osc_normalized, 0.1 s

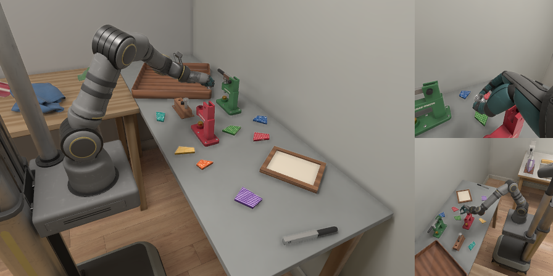R 561 225 1013, 63 34 -70, 60 -79 16, 8, tips 13 24 104, 13 52 105, 5 38 53. Base. Camera 106 -688 1473, 36 73 -58, 90 -43 3

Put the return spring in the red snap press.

[-0.050, -0.022, -0.067, 0.074, -0.050, -0.051, 1.00, 0.000, 0.000, 0.000, 0.000, 0.000, 0.000, 0.000, 0.000, 0.000, 0.000, 0.000, 0.000]
